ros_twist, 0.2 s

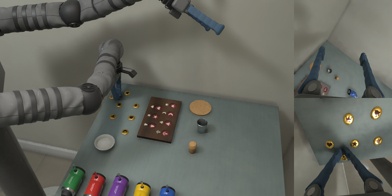R 518 130 813, 0 0 -100, -51 -86 0, 8. L 840 -87 1219, 72 -43 -54, -20 -88 43, 124. Camera 397 -875 1724, 18 71 -68, 96 -28 -3

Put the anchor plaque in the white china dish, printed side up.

right_twist: {linear: {x: -0.010, y: 0.008, z: 0.000}, angular: {x: 0.00, y: 0.00, z: 0.00}}
right_gripper: {position: 0.009}
left_twist: {linear: {x: 0.000, y: 0.000, z: 0.000}, angular: {x: 0.00, y: 0.00, z: 0.00}}
left_gripper: {position: 0.124}
